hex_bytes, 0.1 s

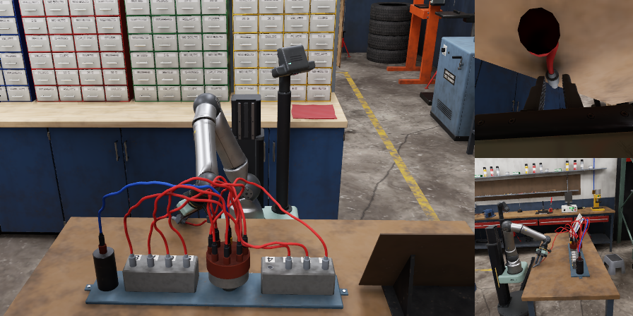R -207 891 1503, -46 79 41, -67 0 -74, 25. Base. Camera 917, -1 41 91, 100 2 0

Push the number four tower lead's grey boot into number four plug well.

817805817800800800C6E800800800
